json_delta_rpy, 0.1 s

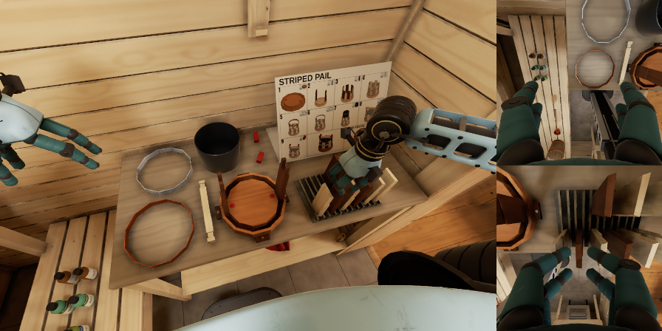R 330 -341 982, 0 0 -100, -1 -100 0, 22, tips 19 -19 131, 19 19 131, -19 18 131, -19 -18 131. L 434 264 1153, 0 0 -100, 0 -100 0, 112, tips 19 66 131, 19 -66 131, -19 -66 131, -19 66 131. Base. Head -15 54. Camera 123 -20 1462, 56 -15 -81, -26 -96 0

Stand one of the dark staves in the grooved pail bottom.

{"right": {"position": {"x": 0.8, "y": 0.6, "z": -5.5}}}
